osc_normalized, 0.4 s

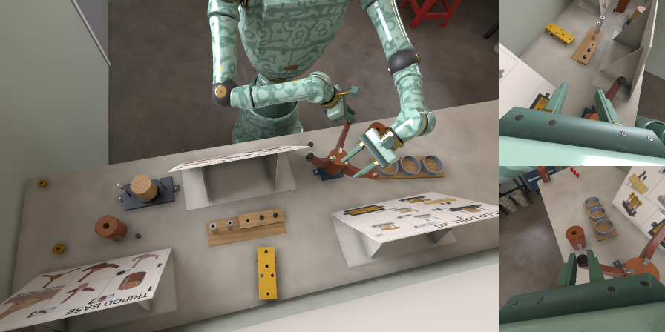R 454 128 199, 20 75 -63, 97 -26 0, 20. L 651 40 225, 19 -68 -71, -97 -26 -1, 50. Base. Camera 919 -369 966, -41 12 -91, 21 98 4

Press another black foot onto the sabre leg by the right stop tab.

[0.001, 0.007, -0.007, 0.000, 0.000, 0.000, 1.00, 0.000, 0.000, 0.000, 0.000, 0.000, 0.000, 0.08, 0.000, 0.000, 0.000]
